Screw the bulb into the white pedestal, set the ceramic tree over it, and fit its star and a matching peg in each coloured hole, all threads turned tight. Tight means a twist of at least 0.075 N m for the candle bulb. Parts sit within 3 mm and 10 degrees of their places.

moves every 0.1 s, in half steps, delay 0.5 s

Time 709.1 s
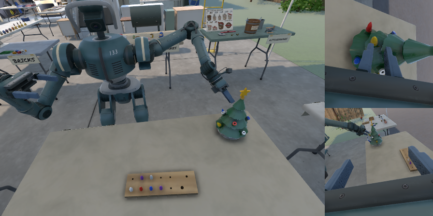C541 R389572369599513498498497400110e325632404 L579627399554562444477447419021e540563498

L400510439506534487500
L404512437504532488500
L405514436506532489500
L407516434506534487500
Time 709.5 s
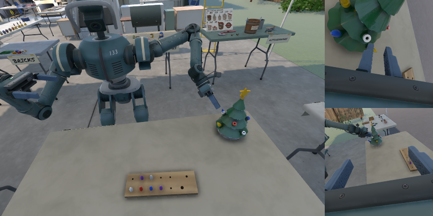C541 R389572369599513498498497400110e325632404 L561627389546561435456453424021e544567493

L408518433506534487500
L411520432506534487500
L413522429506534487500
L414524428506534487500
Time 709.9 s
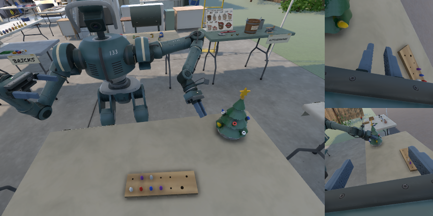C541 R389572369599513498498497400110e325632404 L540629375535560428434461435021e549576480

L416524426506534487500
L416524426504534488500
L417528427506534489500
L417528427507532488500
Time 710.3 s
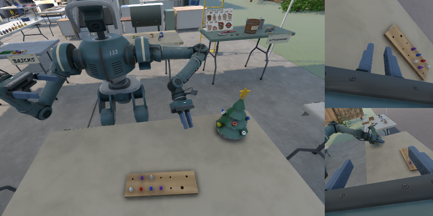C541 R389572369599513498498497400110e325632404 L521634360523561424416472453021e550589463

L417526425506534487500e457530413
L417526427506534487500e453522418
L417528427506534487500e449516420
L417528427504534488500e444510420
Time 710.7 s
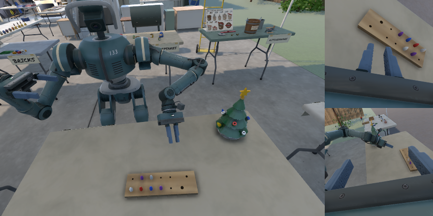C541 R389572369599513498498497400110e325632404 L503639344509563423405482474021e545601444

L427526435504530488500
L441520449505524491500
L461514468502516494500
L484506485
